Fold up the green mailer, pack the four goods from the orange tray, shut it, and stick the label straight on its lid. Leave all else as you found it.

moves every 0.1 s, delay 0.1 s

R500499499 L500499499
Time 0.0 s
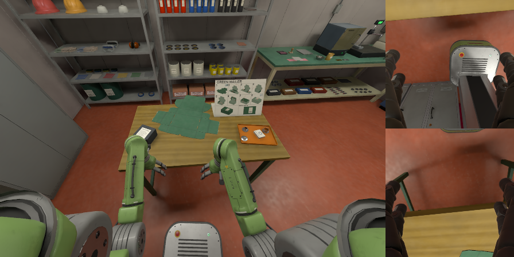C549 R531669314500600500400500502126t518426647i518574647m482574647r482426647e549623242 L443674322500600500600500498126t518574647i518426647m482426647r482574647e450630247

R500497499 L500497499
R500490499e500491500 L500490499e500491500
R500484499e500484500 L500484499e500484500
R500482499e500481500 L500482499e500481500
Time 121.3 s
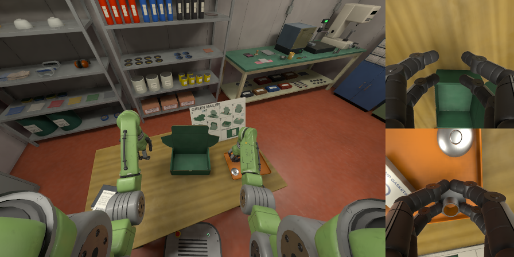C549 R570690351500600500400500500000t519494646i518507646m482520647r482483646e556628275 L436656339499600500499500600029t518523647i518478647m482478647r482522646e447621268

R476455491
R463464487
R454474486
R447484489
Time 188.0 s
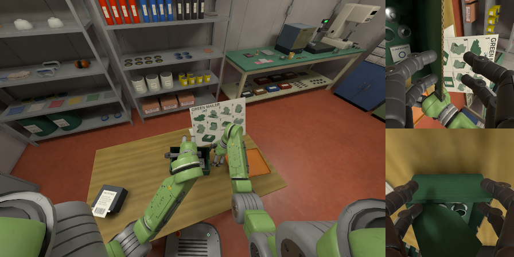C549 R531682346474597500500500400082t518451647i518549647m482549647r482451647e549639270 L495633335500567574500426567034t518525646i518475647m482475647r482525647e451637244

R498511499500501500500 L499519510
R500510499 L500518510
R500512498 L500514508
R500514498m500498501 L500510506
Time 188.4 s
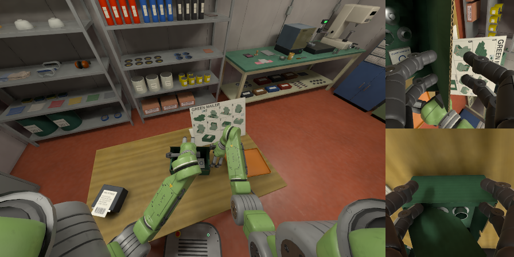C549 R531684347473596501500501400082t518451647i518549647m482551646r482452646e549639271 L495640339500567574500426567034t518525646i518475647m482475647r482525647e451639244

L499506503
Rm500497502r500498501
Rm500496502
Rr500497502
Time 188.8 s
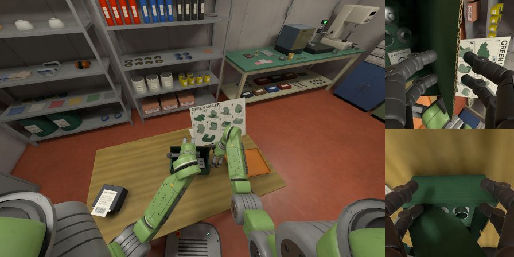C549 R531684347472596501500501400082t518451647i518549647m482551645r482452646e549639272 L495642341501567575500425567034t518525646i518475647m482475647r482525647e451639244

Rm500495502
hold
Rm500494503 L500500503
Rr500496502
Rm500494503r500496501
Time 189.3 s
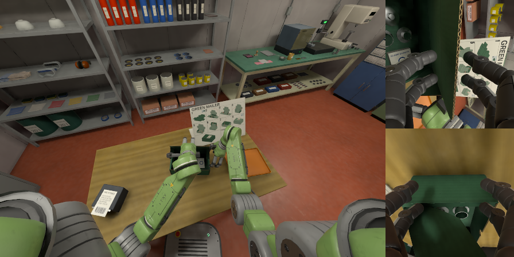C549 R531684347472596501500501400082t518451647i518549647m482551646r482452647e549639272 L495642341501567575500425567034t518525646i518475647m482475647r482525647e451639245

Rm500494502 L500501502
Rm500493502r500495501
hold
Lt500495500i500506500m500506500r500495500
Rm500493502
Rr500495500 Lt500495500i500506500r500495500
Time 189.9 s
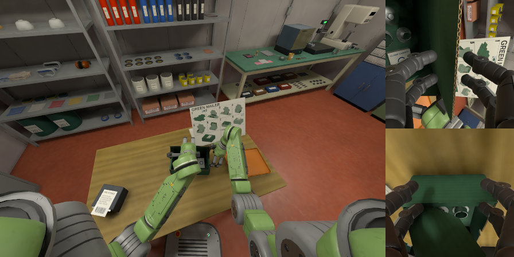C549 R531684347472596501500501400082t518451647i518549647m482550647r482452647e549639272 L495642341501567575500425567029t518523646i518477647m482477647r482523647e451639245

Rm500492502 Lt500495500i500506500m500506500r500495500
Rr500494500 Lt500495500i500506500m500506500r500495500
Rm500492501 Lt500495500i500506500m500506500r500495500
Lt500495500i500506500m500506500r500495500
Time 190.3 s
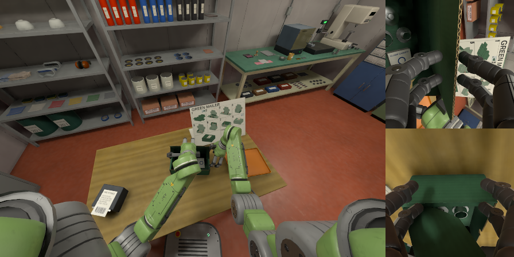C549 R531684347472596500500500400082t518451647i518549647m482550647r482452647e549639272 L495642341501567575500425567016t518516646i518484647m482484647r482517647e451639245

R500514498 Lt500495500i500506500m500506500r500495500
Lt500495500i500506500m500506500r500495500
Rm500492502 Lt500495500i500506500m500506500r500494500
Lt500498500i500506500m500506500r500494500
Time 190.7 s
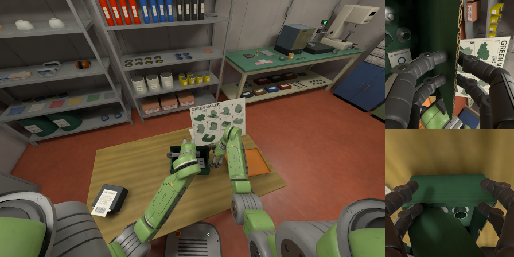C549 R531684347472596500500500400082t518451647i518549647m482549646r482451646e549639272 L495642341501567575500425567004t518511647i518491647m482491647r482512647e451639245

Lt500501500i500502500r500494500
Lt500493497i500511495m500511495r500490496
Lt500478489i500529482m500528482r500472483
Lt500468479i500542466m500542466r500457466
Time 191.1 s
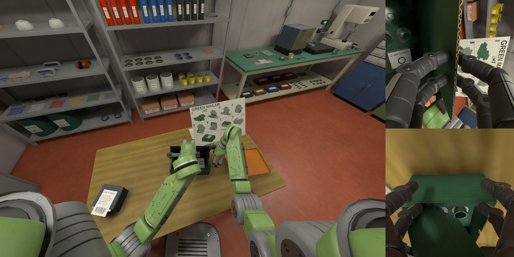C549 R531684347472596500500500400082t518451647i518549647m482549646r482451646e549639272 L495642341501567575500425567000t518509646i518494647m482494647r482509647e451639245

Lt500466476i500545461m500544461r500455461
Rm500491502 L500501501504500500500i500544463m500543463r500456463
L500503499511500500500
L500505496517500500500
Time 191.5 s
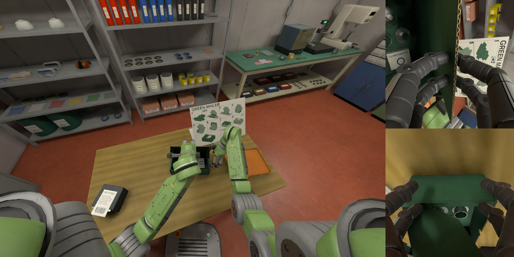C549 R531684347472596500500500400082t518451647i518549647m482550646r482451646e549639272 L495643341500562579500421562000t518508646i518495646m482495646r482508646e449640242

L500507495519500499500
L500508495520500499500
L499509494521500500500
Rr500494501 L499510494521500500500
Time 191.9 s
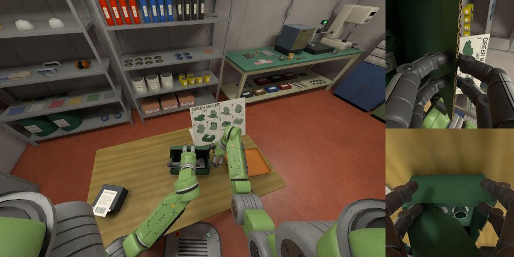C549 R531684347472596500500500400082t518451647i518549647m482549647r482451646e549639272 L495645338500539592500408539000t518508646i518495646m482495646r482508646e438642234

L499511495520500500500
L499512496520500500500
Rm500490502 L499513496521500500500
Rm500490501 L500514497521500500500
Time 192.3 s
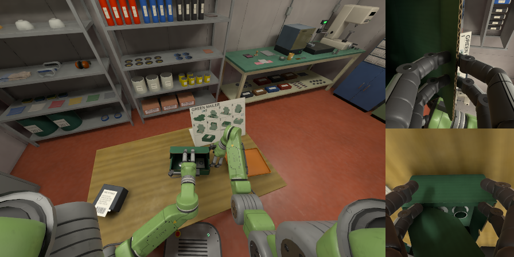C549 R531684347472596500500500400082t518451647i518549647m482549647r482451647e549639272 L495649336500512599500401512000t518508646i518495646m482495646r482508646e431643232

L500515499521500500500
Rm500491501r500495500 L499516500520500500500
L499517501520500500500
L499519504520500500500
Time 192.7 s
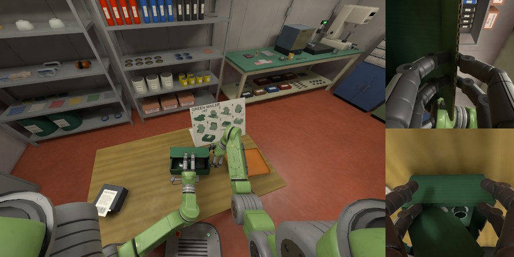C549 R531684347472596500500500400082t518451647i518549647m482548646r482450647e549639273 L495654334501483599500401483000t518508646i518495646m482496646r482508646e432646233

L499519506520500500500i500543465m500542465r500456463
L500515506515500500500
L500509506
Rm500492502r500497501
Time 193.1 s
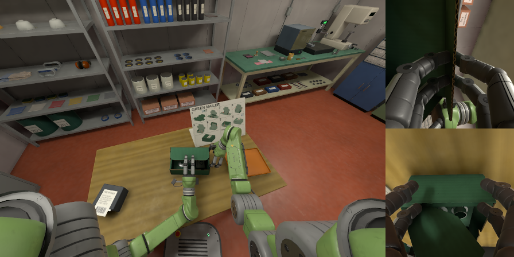C549 R531684347472596500500500400082t518451647i518549647m482549646r482450646e549639272 L496659335501463593500407463000t518507645i518495646m482495646r482507646e439649236

Rm500492502 L500502504500500500500
hold
hold
Rm500492502 L500501504
L500500504495499500500t500482490i500525485m500525485r500474485
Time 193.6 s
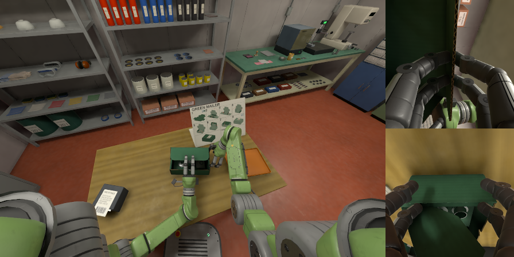C549 R531684347472596500500500400082t518451647i518549647m482549646r482451647e549639273 L496659335501462593500407462000t518507645i518495646m482495646r482507646e439649236

Rr500497500 L500498502487499500500t500501500i500501500m500501500r500499500
L499497501481500500500i500499500m500499500r500501500
L499497500479500500500t500501500i500499500m500499500r500501500
L500496499479500500500t500501499i500498499m500498499r500500499
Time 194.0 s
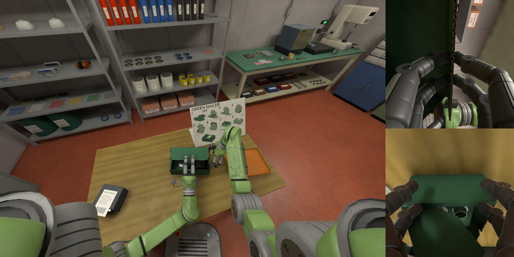C549 R531684347472596500500500400082t518451647i518549647m482549646r482451646e549639273 L495658334501480598500402480001t518510646i518494647m482494646r482510647e433646233

L500496499480500500500t500501499i500498499m500498499r500501499
L500496499480500500500t500508500i500489500m500489500r500507499
L500495499480500500500t500516501i500484501m500484501r500515500
L500494499479500501500t500523500i500480501m500480501r500521499
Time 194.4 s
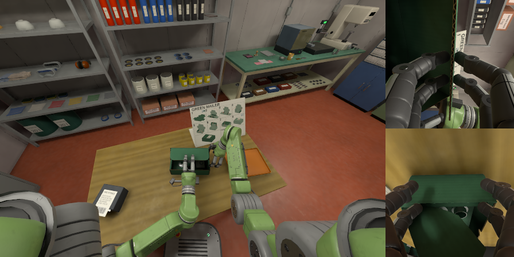C549 R531684347472596500500500400082t518451647i518549647m482549647r482451646e549639273 L495657333501509600500400509012t518516646i518488646m482488646r482516646e429644232

Rr500497501 L500493499479500501500t500523499i500480500m500480500r500525498
L500492499479500500500t500511500i500485500m500485500r500520498
Rr500497501 L501491499480500500500t500501500r500506500
L500491500480500500500r500497501
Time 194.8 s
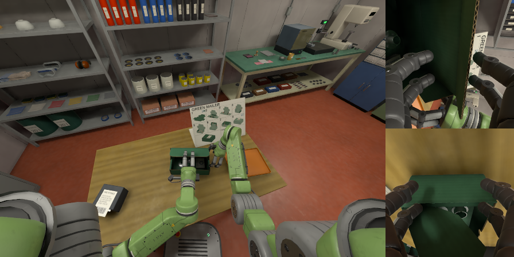C549 R531684347472596500500500400082t518451647i518549647m482549647r482451646e549639272 L495654331501537593500407537056t518539646i518467647m482467646r482541645e432642232

L501491501479500500500e523501510
L501491501479500500500r500496501e527502514
L501490501479500500500
L501485503479499500500
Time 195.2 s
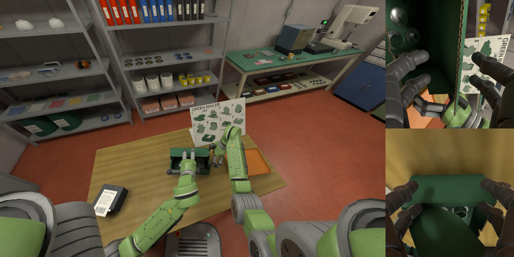C549 R531684347472596500500500400082t518451647i518549647m482549647r482451646e549639272 L495651330501562579501421562056t518536646i518464647m482464646r482536646e442642237

L501478505479499500500
L501474508479500500500
L500473513479500500500
L500475521480500501500
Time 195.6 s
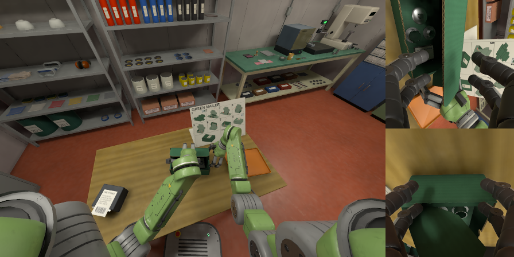C549 R531684347472596500500500400082t518451647i518549647m482549647r482451646e549639272 L496642331501582557500443582056t518536646i518464647m482464646r482536647e456635251

L500481529482500501500
Rr500497502e499505495 L500491533483501500500e515459537
Re499506495 L500502534484501500500e510462533
Rm500491501 L500515526486500500500
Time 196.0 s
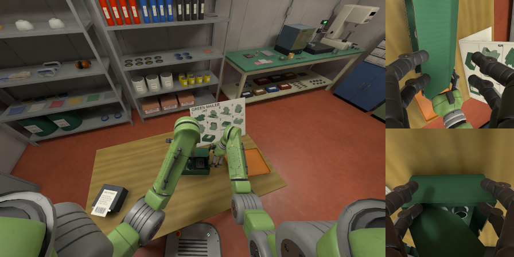C549 R531685347472596500500500400082t518451647i518549647m482550647r482451647e549640272 L495636342500594534501466594056t518536646i518464647m482464646r482536647e464619268

Rm500490501 L500529515489500500500
Rr500496501 L500535503489500500500
Rr500496500 L500531495488500500500
L500526491488500499500
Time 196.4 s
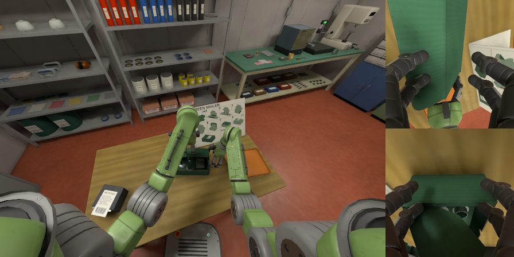C549 R531685347472596501500501400082t518451647i518549647m482550647r482452647e549641272 L495647346500599517501483599056t518536646i518464647m482464646r482536647e465618273

Rr500496500 L500525491490500499500
Rm500490501 L500526493493500500500
L500526495495500500500
L500525497
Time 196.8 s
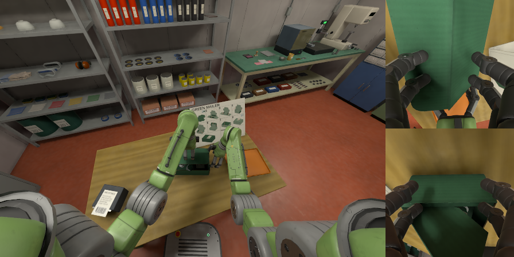C549 R531685347472596500500500400082t518451647i518549647m482549646r482451647e549641272 L495657341500600504500496600057t518536646i518463646m482464646r482536647e464619273

L500524499i500502500
L500523500501500500500
Rm500490502 L500521502502500500500i500504500m500503500
L500520503504500500500i500505500
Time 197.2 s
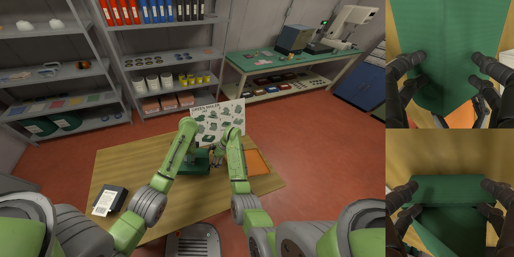C549 R531685347472596501500501400082t518451647i518549647m482549646r482450646e549641272 L496666340500600503500497600059t518536646i518460647m482461647r482536647e463624272

L500517504507500500500i500507500m500505500
L500515503509500500500m500507500
Rr500498501 L500513502510500500500i500509499m500508500
L501512500511500500500i500509499m500508499
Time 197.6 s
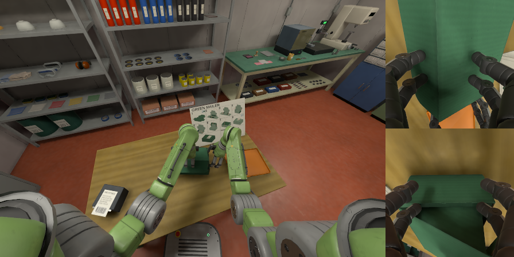C549 R531685347472596500500500400082t518451647i518549647m482546647r482448646e549641272 L495672340500599511501489599060t518536646i518460647m482460647r482536647e462630266

Rm500494502r500501501 L501512499511500500500i500510499m500509499
L500512499511500500500i500510499m500510499
Rm500495502r500502501 L500511500511500500500i500510499
Rm500496502r500503501 L500510500510499500500i500510499m500509500e491513481
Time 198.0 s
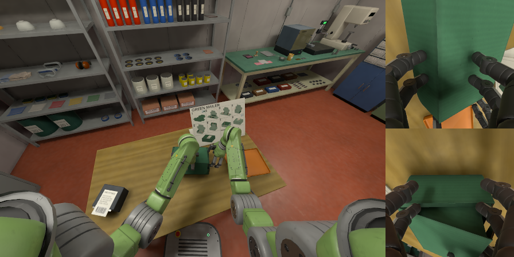C549 R531685348472596500499500400082t518451647i518549647m482546647r482448647e549641273 L495677338500597525501475597057t518536646i518463647m482462646r482536647e458635258

Re499503494 L501509500509499499500m500509500e492513483
Rm500497502r500504501 L501508500504500499500
L501505500497500500500
Rm500498501r500504500 L501506500490500500500
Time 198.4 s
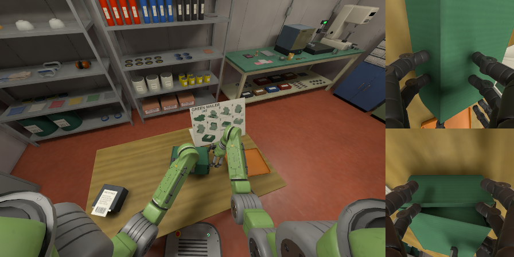C549 R531685348472596500499500400082t518451647i518549647m482546647r482449647e549640273 L495679337501595532501468595053t518536646i518466646m482466647r482536647e456637254

Rr500505500 L501506501487500500500
Rm500499501 L501507501486500500500i500503499
Rr500505501 L501507502486500500500i500502500m500504499
Rr500505501 L500508502488500500500i500501500m500502499
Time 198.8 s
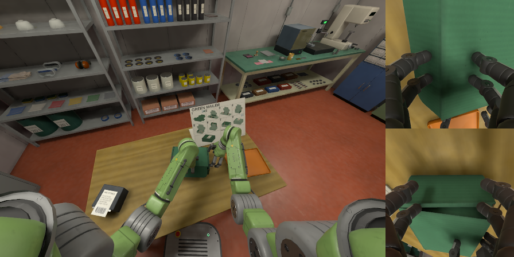C549 R531685347472596500499500400082t518451647i518549647m482548646r482450646e549640272 L496682335501599514501486599051t518536646i518469646m482468647r482536646e460634261

Rm500498502 L500508501492500500500i500497501
Rr500505501 L500508500495500500500i500495500m500497500
Rm500498502 L500509499i500495500m500495500r500502501
L500510499498500501500m500495501
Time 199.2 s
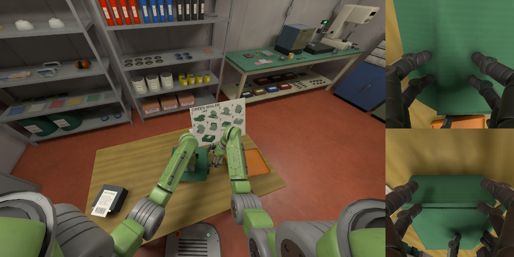C549 R531685347472596500499500400082t518451647i518549647m482548646r482450646e549640272 L496683335501600504501496600053t518536646i518467646m482469646r482534645e461633265

Lr500503502
Rm500499502 Lt500500501
Rm500500502r500506502
Rr500507502 Lt501500501r500504503
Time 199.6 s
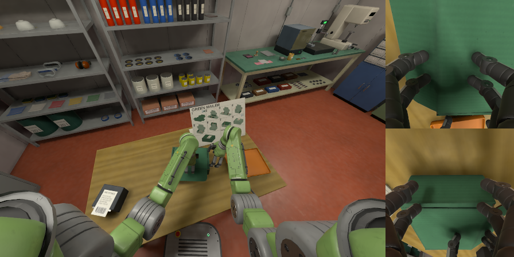C549 R531685348472596500499500400082t518451647i518549647m482548647r482450646e549640273 L496683336501600505500495600055t518536646i518465646m482465647r482534645e461633265

hold
Rm500501501r500507501
L499506499t500495500i500504500m500505500r500496501
R500516497 L499499500499501500500
R500517496 L499489501501501501500t500494500i500505501m500505500
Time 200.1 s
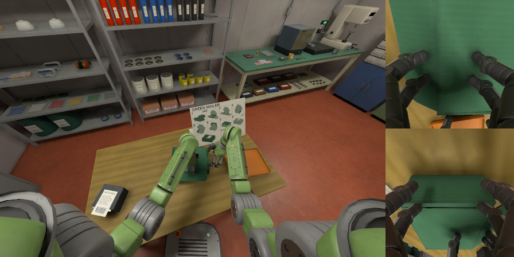C549 R531685348472596501499501400082t518451647i518549647m482548646r482451647e549640272 L496683335501600505501495600052t519534647i518466646m482466647r482535646e461633264

R500518495r500506501 L499476501505501501500t500495500i500504501m500505500r500495500
L500468498510501500500t500495500i500505500m500505500r500495500
L500468493514501500500t500493498i500509498m500510498r500490498
Rr500505501 L500472489516501500500t500480493i500528490m500528490r500472490
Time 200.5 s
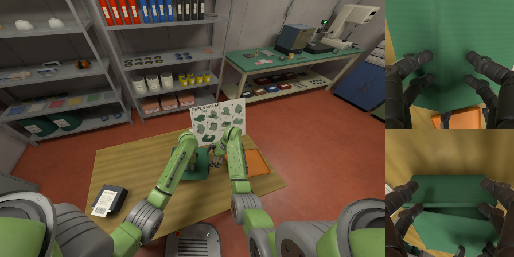C549 R531685348472596501499501400082t518451647i518549647m482550646r482452646e549640272 L495673334501599516502484599040t519527647i518471647m482472647r482529647e459632258

Rr500505501 L499476487517500500500t499500500i500501500m500499500r500499500
L499481486517500499500t500506502m500493502r500507502
L500485485517500499500
Rm500498503 L500489485517500500500
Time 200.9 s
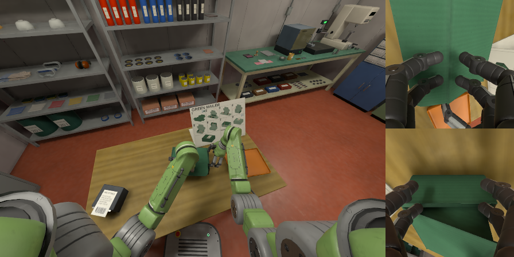C549 R531685348472596501499501400082t518451647i518549647m482550646r482451646e549640272 L495663329502592540502460592031t518524646i518477646m482477646r482523646e452635245

L499492485517500500500
L499495485517500500500
R500518495 L500496484517500500500
Rr500505502 L500497484518500499500
